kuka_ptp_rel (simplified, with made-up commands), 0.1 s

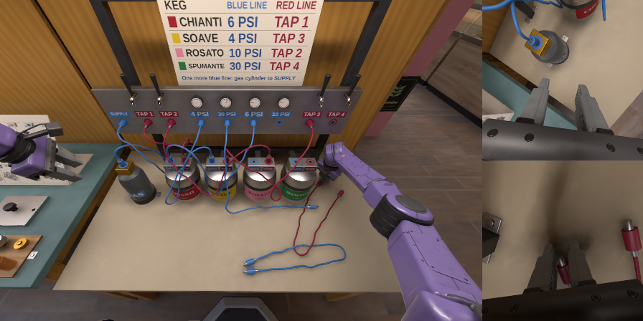R joints 66 29 100 33 49 79 39, 655 -394 19, 10 -13 -99, -81 -59 0, 21. L joints 95 97 99 107 67 102 -90, 454 477 330, 31 -15 -94, -90 -37 -24, 38. Torso joints 763. Base. Head 1 48. Camera 129 1 738, 67 1 -74, 1 -100 0

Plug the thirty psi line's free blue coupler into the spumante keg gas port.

; hold
